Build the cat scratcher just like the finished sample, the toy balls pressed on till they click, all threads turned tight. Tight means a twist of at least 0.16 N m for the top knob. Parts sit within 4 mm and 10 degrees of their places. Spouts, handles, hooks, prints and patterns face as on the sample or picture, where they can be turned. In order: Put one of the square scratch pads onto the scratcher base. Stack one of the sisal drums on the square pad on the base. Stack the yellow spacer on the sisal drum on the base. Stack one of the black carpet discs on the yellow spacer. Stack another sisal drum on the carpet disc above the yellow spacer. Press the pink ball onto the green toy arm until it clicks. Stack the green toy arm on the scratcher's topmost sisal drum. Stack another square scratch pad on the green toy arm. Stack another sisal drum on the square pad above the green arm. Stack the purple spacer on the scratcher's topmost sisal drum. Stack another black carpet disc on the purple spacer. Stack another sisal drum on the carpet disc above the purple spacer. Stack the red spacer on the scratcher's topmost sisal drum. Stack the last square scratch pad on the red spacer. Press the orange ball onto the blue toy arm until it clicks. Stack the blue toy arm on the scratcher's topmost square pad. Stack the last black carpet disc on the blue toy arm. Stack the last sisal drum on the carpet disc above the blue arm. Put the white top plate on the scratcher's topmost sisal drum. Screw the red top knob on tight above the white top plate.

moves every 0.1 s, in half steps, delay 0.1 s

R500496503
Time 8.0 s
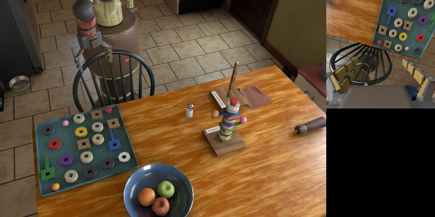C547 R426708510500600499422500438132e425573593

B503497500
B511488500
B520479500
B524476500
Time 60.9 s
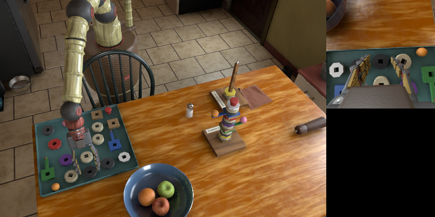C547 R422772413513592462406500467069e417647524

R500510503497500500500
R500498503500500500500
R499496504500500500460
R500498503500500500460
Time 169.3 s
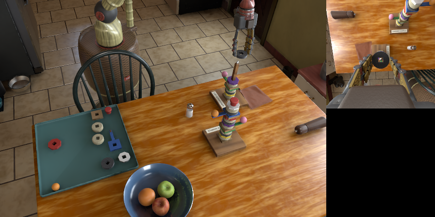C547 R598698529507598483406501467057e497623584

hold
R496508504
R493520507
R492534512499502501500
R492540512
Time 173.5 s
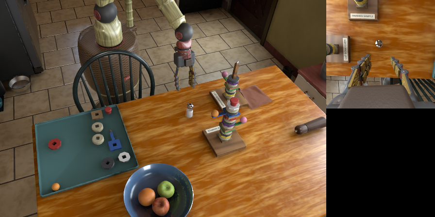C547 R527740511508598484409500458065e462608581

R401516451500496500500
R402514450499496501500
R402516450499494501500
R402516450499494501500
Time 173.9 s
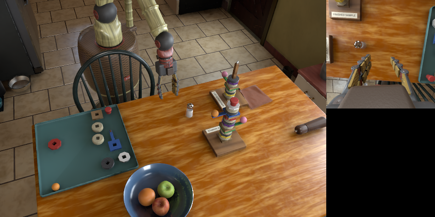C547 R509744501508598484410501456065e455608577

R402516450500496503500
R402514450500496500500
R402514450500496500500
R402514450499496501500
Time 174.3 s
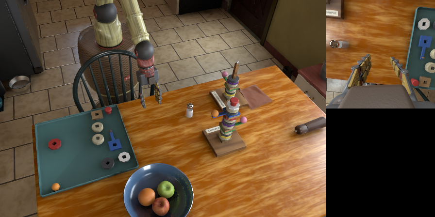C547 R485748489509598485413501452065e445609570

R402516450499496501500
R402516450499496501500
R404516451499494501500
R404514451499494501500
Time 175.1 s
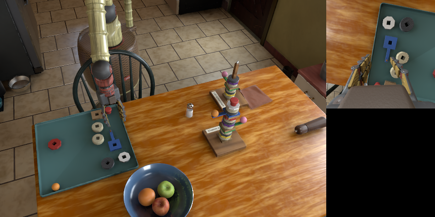C547 R445756468510598486416501445065e430616556

R416528456
R426530463
R448522474
R470514486
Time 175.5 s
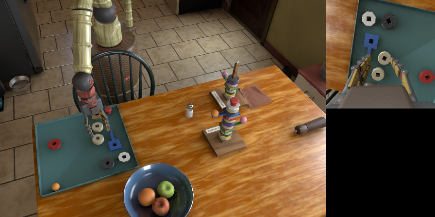C547 R426764457510599486417501444065e420625545

R488504495
hold
hold
hold
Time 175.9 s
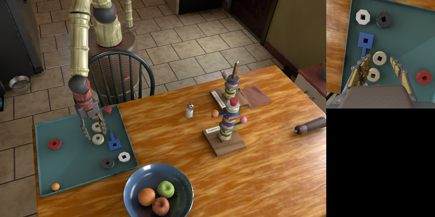C547 R424765457510598486417500444065e420626544

R500496503
hold
R502496504
R503494506
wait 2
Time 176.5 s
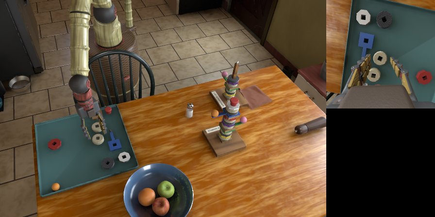C547 R425764457510598485417500444065e420625545

R500498503
hold
R500502503500498500500
R502510504500496500500
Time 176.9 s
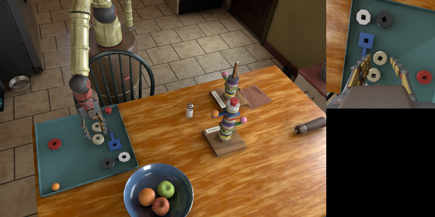C547 R425765457510598486417500444065e420625545

R500520506
R502530504
R500532503500500500460
R500528503499498499460
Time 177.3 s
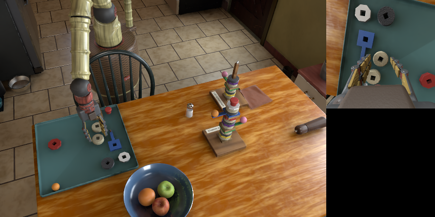C547 R425772457510599486418500443065e420629542

R500518503499498499460
hold
R500496503500500500460
R500496503500500500490
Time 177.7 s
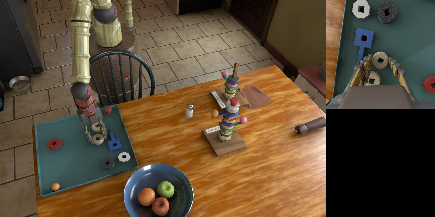C547 R425774457511598486419500442054e419631541

R500496503499500501490
R500496503499500501490
hold
hold
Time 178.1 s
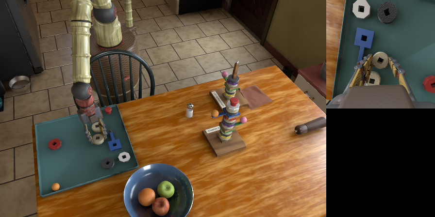C547 R425774457510598486419500442053e420631541

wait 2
R500484500
R501466501
R502440504
R507420507
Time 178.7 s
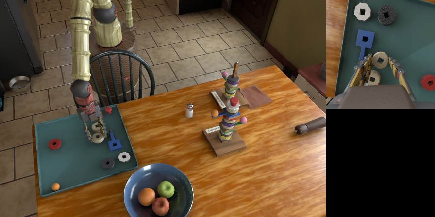C547 R425768457510598485419500442053e420627544

R522406512
R539406519503498500500
R562418526
R580434534500496500500
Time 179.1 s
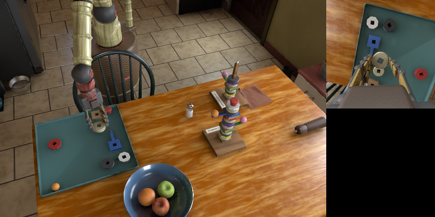C547 R431751460510598486419500442053e422619551

R590450541500496500500
R593458543501496499500
R594462542501496499500
R594462539501494499500
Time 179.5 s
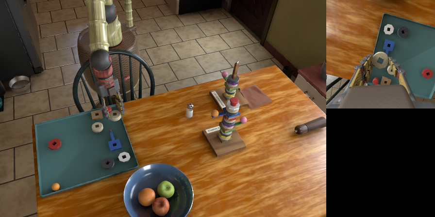C547 R454740469510598486421499439053e432610563

R594462542
R594462542500496497500
R594462542499494499500
R594462542
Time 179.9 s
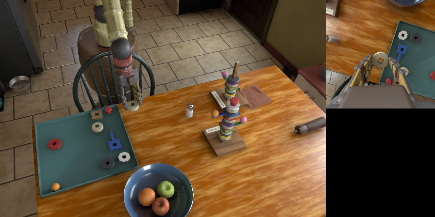C547 R474732478511598486423499436053e439606571

R594460542501496499500
R594462542501496499500
R594462539501496499500
R593462540501494499500
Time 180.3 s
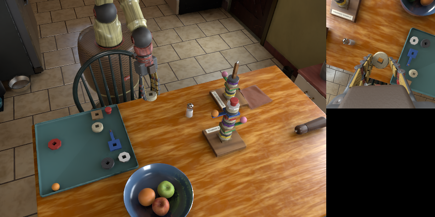C547 R493726486511598486424499434053e443604575

R593462540
R593462540500496497500
R593460540500496497500
R593462540501494499500
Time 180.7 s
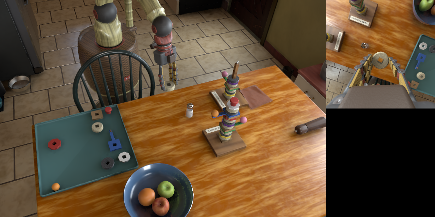C547 R513718494512598486427499432053e449602580

R591462539
R593462538499496499500
R591462539499496499500
R590462541501496499500
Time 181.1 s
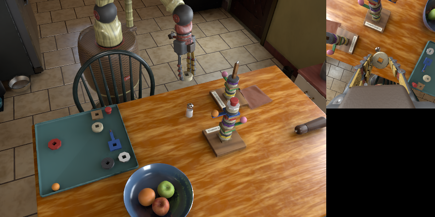C547 R534710503512598487429499430053e457603582

R591462539501494499500
R591466539
R593468540500496497500
R593472540500496497500
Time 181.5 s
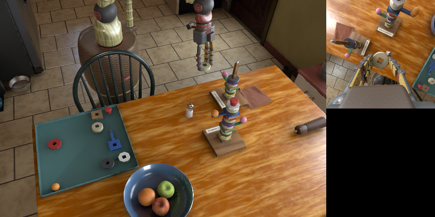C547 R558702513512598487432499427053e468605584

R593474540500496497500
R596478540501496499500
R596482540500496500500
R596488540499496499500
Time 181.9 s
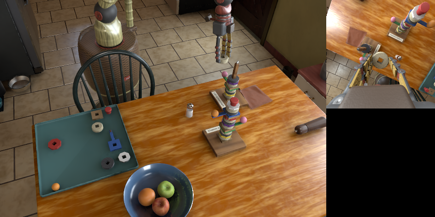C547 R577698521513598488433499425053e478610584

R588492539
R576492536
R554494524
R530496514
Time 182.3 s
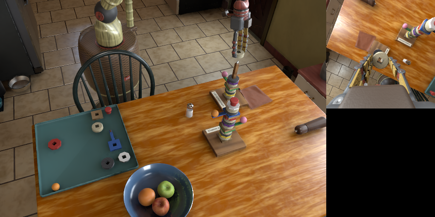C547 R596697529513598487434499425053e491618584

R510496507
hold
hold
R497496500
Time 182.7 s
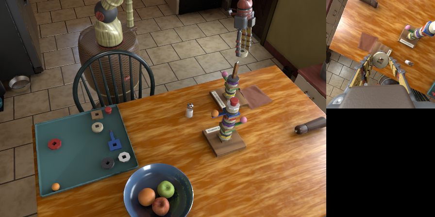C547 R599697530514598487434499424053e494620584

R497498500
R496508502
R492518503501498499500
R489530506504498498500
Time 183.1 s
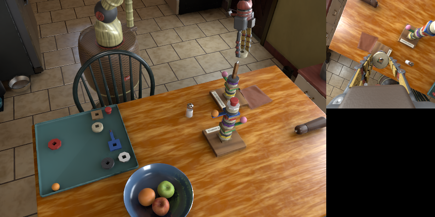C547 R599699531513598488435499424053e494620584

R488538505
R492544503
R496538502
R496528502
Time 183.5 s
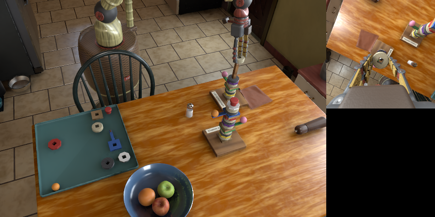C547 R598709531514598489435501424053e494621584

R496524502
R497524500
R497534500
R499554501
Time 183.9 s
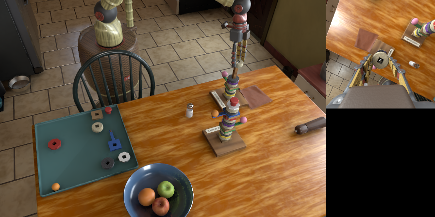C547 R597716531514598489435501424053e495623583

R499566501
R499570501
R499562501
R497542503
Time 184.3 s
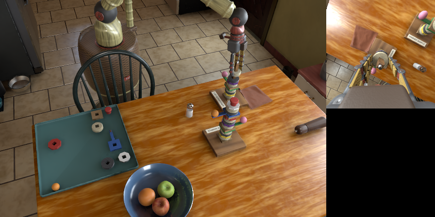C547 R597732531514598489435501424053e498628582

R497522503500500500516
R499506501
hold
hold
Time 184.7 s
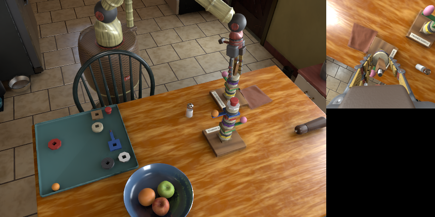C547 R597735531514598489435501424055e498629582

hold
hold
hold
hold
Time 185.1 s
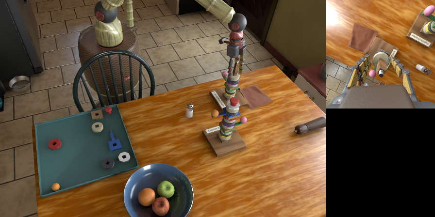C547 R597735531514598489435501424070e498629582

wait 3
R494496500
R493496499
R494496497
hold
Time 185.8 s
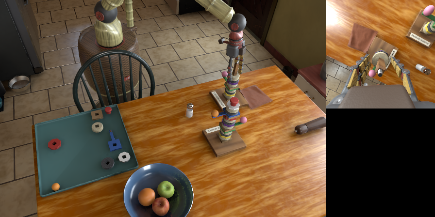C547 R597735531514598489435501424070e498629582

hold
hold
R488488508
R478478515
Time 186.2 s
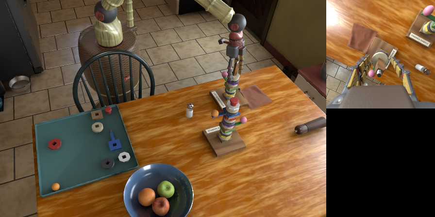C547 R596735531514599490435501424070e497628582

R462460530
R445450540
R425454527
R408472506
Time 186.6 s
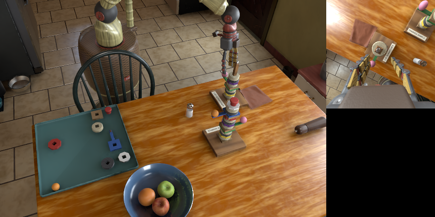C547 R588727538514598489435501424070e491620586

R400494480
R399508463501498501500
R400514458
R400514458
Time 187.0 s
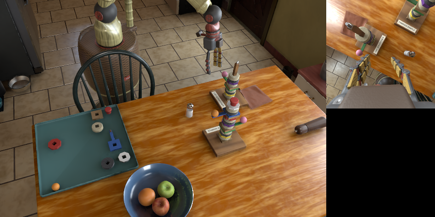C547 R566727533515598490436501423070e477611588

R399512460
R399512460501498501500
R399512460
R399514460499498501500
